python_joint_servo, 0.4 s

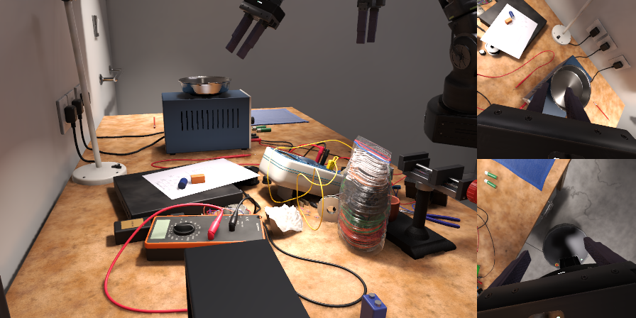R joints -63 20 -23 94 -8 80 42, 390 36 296, 0 0 -100, 0 -100 0, 110. L joints -41 32 -75 86 -2 41 59, 605 481 278, 39 43 -81, 92 -23 32, 34. Torso joints 581. Camera 32 1357 335, 52 -79 -33, -84 -54 0
right.servo_j([-1.091, 0.348, -0.401, 1.646, -0.135, 1.404, 0.734])
right.gripper.move(0.110)
left.servo_j([-0.718, 0.556, -1.301, 1.508, -0.032, 0.712, 1.035])
left.gripper.move(0.034)
torso.move(0.581)

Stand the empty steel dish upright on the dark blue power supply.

finish()
